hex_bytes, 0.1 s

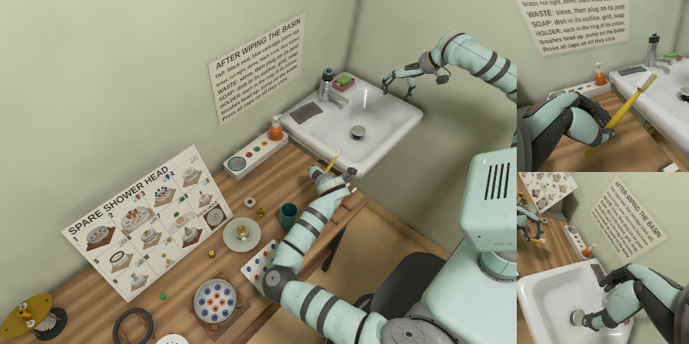R 419 656 796, 0 100 0, -89 0 46, 52, tips 12 7 105, 17 71 106, 3 71 105. L 190 856 623, 40 81 44, 72 2 -70, 7, tips 13 -29 104, 20 -49 106, 6 -49 105. Base. Camera 968, -3 80 60, 100 4 0

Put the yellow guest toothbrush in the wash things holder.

80C7EF7F58008008005BA8008008008008008008008008008028107F4800800800FFF8008008008008008008008008008677E5801
